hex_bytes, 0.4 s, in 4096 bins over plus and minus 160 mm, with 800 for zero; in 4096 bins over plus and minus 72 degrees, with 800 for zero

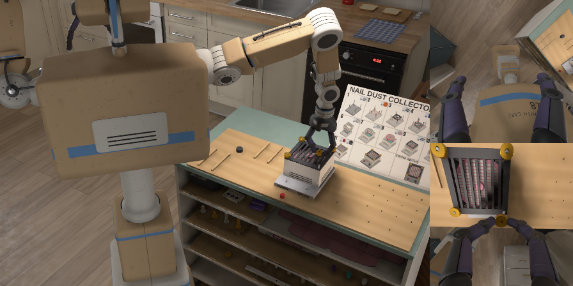R 343 971 1366, 0 100 -1, 82 0 -57, 18, tips 0 -18 146, 0 17 146. L -392 589 1429, 0 100 0, 98 0 22, 126, tips 0 75 146, 0 -74 147. Base. Camera 1148, -1 56 83, 100 2 0

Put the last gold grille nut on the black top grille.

7E385083A8057FD7D8F8B800800800800800800805800804800800800000800800800800800800800800800
